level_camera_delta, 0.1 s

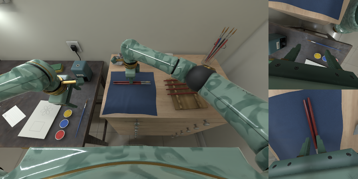R -18 474 363, 0 100 -1, 1 1 100, 21. L -279 426 222, 0 98 18, 0 18 -98, 79. Base. Head 0 58. Camera 1339, 0 85 53, 100 0 0

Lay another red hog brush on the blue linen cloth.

R516500495 L500500500 B500500500
